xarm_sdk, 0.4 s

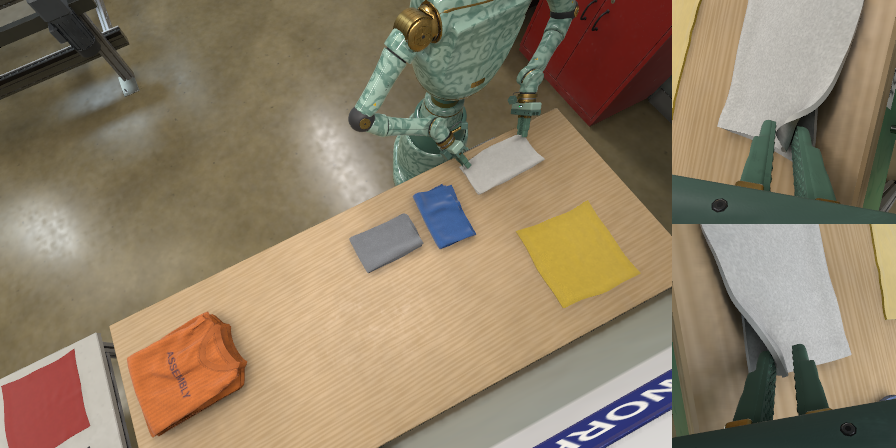R 347 -137 835, 66 38 -65, 70 1 71, 16. L 341 128 836, 66 -37 -65, -70 -1 -71, 16. Base. Camera 847 -819 2189, -36 8 -93, 45 89 -9
right.set_servo_cartesian([347.5, -137.4, 835.5, 132.4, -14.9, 106.8])
right.set_gripper_position(126)
left.set_servo_cartesian([340.5, 127.9, 835.9, -132.6, -15.4, -105.5])
left.set_gripper_position(124)
base.move(0.0, 0.0, 0.0)

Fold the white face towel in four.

right.set_servo_cartesian([334.4, -146.1, 839.1, 132.4, -14.9, 106.8])
left.set_servo_cartesian([326.7, 137.2, 839.6, -132.6, -15.4, -105.5])
